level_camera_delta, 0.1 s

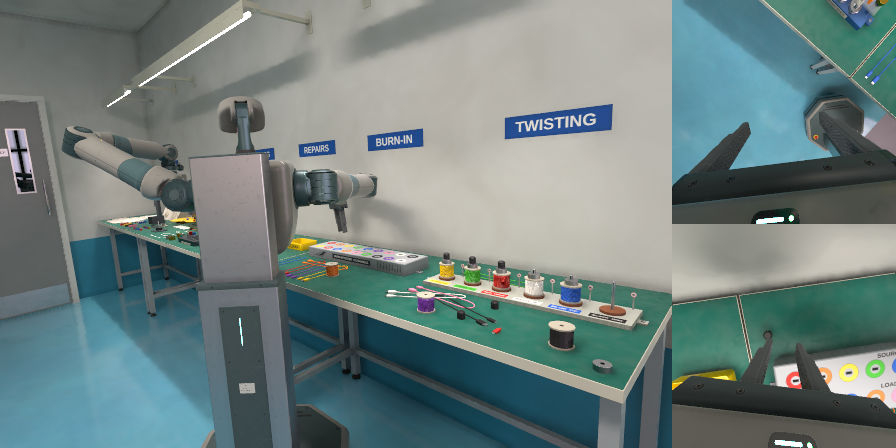R 12 354 2004, 12 99 4, 43 -1 -90, 42. L -721 173 1682, 0 100 0, 100 0 -5, 128. Base. Camera 456, -1 16 99, 100 6 0

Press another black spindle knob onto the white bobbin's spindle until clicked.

R488535537502502499500 L500500500 B500500500
